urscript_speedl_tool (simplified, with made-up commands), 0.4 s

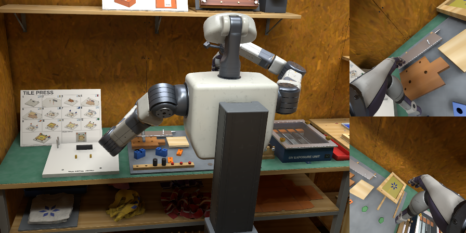R 228 463 1806, 0 100 0, -17 0 99, 96, tips 15 -12 123, 21 106 124, 4 106 125, -13 107 122, -28 104 102. L -141 793 1777, -2 100 0, 19 1 -98, 96, tips 15 26 115, 21 -119 116, 4 -120 117, -13 -120 113, -28 -117 93. Base. Camera 869, 1 36 93, 100 -4 0

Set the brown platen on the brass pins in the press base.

right: speedl(in_tool([0.000, 0.000, 0.000, 0.00, 0.00, 0.00]), a=5)
right: rq_move(0)
right: set_thumb([0.000, 0.000, 0.000])
right: set_index([0.000, 0.000, 0.000])
right: set_middle([0.000, 0.000, 0.000])
right: set_ring([0.000, 0.000, 0.000])
right: set_little([0.000, 0.000, 0.000])
left: speedl(in_tool([0.052, -0.021, 0.023, 0.01, 0.01, 0.04]), a=5)
left: rq_move(0)
left: set_thumb([0.000, 0.000, 0.000])
left: set_index([0.000, 0.000, 0.000])
left: set_middle([0.000, 0.000, 0.000])
left: set_ring([0.000, 0.000, 0.000])
left: set_little([0.000, 0.000, 0.000])
set_base([0.000, 0.000, 0.000])
